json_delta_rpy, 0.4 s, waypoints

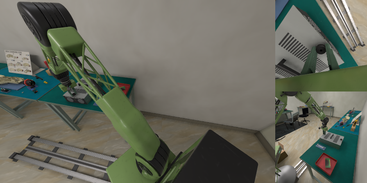R 853 213 92, 1 0 -100, -25 97 -1, 26. Camera 5 142 693, 57 -47 -67, -63 -78 0

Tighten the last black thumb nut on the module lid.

{"arm": {"position": {"x": -1.5, "y": -0.2, "z": 0.1}, "rotation": {"roll": 0.6, "pitch": 0.4, "yaw": -38.5}, "grip": 0.20}}
